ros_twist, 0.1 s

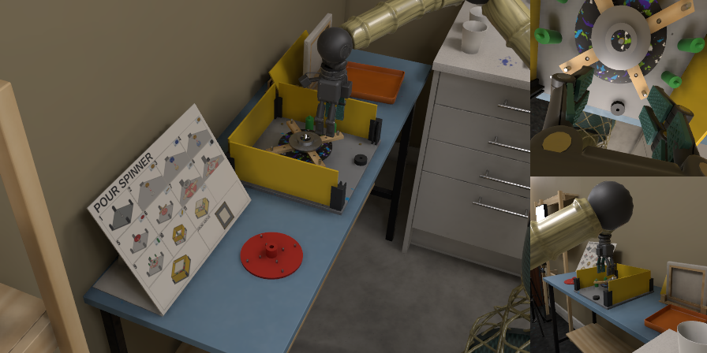R 739 -94 129, 0 0 -100, 0 -100 0, 72. Base. Camera 331 1327 1173, 30 -71 -64, -92 -38 -1

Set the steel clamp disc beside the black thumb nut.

twist: {linear: {x: 0.160, y: 0.044, z: 0.013}, angular: {x: 0.03, y: -0.01, z: -0.06}}
gripper: {position: 0.072}
cmd_vel: {linear: {x: 0.000, y: 0.000}, angular: {z: 0.00}}
